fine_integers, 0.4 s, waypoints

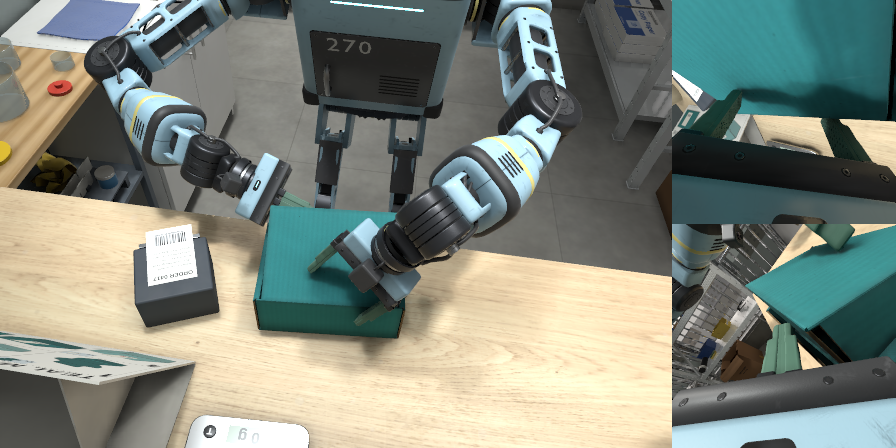R 511 -49 113, 22 95 -24, 78 -31 -54, 0. L 647 11 105, 2 -53 -85, 47 76 -46, 95. Base. Camera 1080 55 765, -65 -8 -76, -15 99 3
51132,-4920,11301,-17606,-7053,-8471,0,64692,1123,10453,6862,28054,-7954,9536,0,0,0

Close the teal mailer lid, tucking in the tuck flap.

51128,-4918,10805,-17648,-7031,-8481,18,64518,1075,10066,6928,28093,-7968,9509,-1,-4,0
